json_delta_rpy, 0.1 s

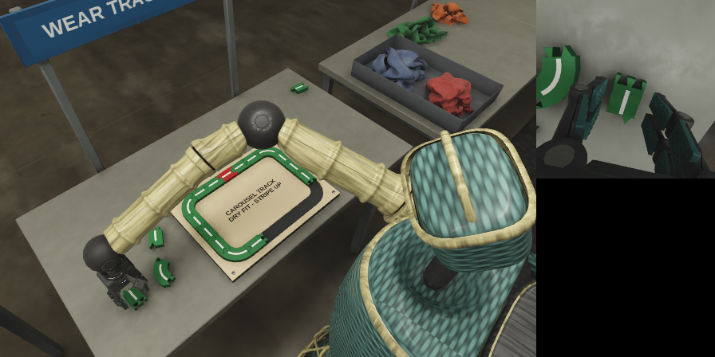R 653 366 55, 0 0 -100, 2 100 0, 57. Base. Camera 83 425 1090, 42 -47 -78, -75 -67 0

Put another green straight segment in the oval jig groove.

{"arm": {"position": {"x": 0.0, "y": 0.5, "z": -0.6}}}
